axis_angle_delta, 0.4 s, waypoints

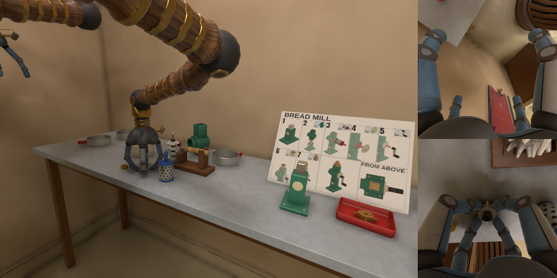R 581 120 18, 0 0 -100, -67 -74 0, 42, tips 0 -31 177, 30 0 178, 0 30 178, -30 0 178. L 279 678 389, 0 0 -100, 0 -100 0, 195, tips 0 110 179, 110 0 179, 0 -110 179, -110 0 179. Camera 77 -555 365, 79 55 -26, 58 -82 3

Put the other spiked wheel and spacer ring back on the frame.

right position: 0.1 0.0 1.2; gripper: 2.0; thumb: 0.0 0.7 -0.2; index: -1.3 0.1 -0.4; middle: 0.0 -1.3 -0.5; ring: 1.2 0.0 -0.5
left position: 0.0 0.0 0.0; rotation: 0.71 -0.70 -0.05 0.1
